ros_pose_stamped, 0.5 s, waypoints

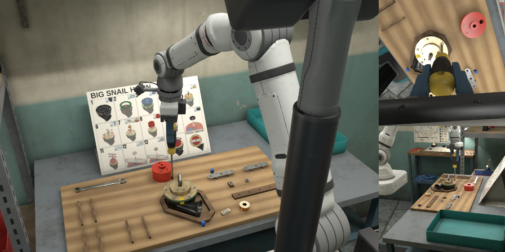R 561 135 1103, 0 2 -100, 93 -37 -1, 31. Base. Camera -400 420 1704, 82 -29 -50, -34 -94 -1
pose: {position: {x: 0.5611, y: 0.1350, z: 1.1030}, orientation: {x: -0.829, y: -0.559, z: -0.004, w: 0.008}}
gripper: {position: 0.0314}
base: {forward: 0.0000, left: 0.0000, turn_left: 0.000}

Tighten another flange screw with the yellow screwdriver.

pose: {position: {x: 0.5616, y: 0.1351, z: 1.1186}, orientation: {x: -0.829, y: -0.559, z: -0.004, w: 0.008}}
gripper: {position: 0.0216}
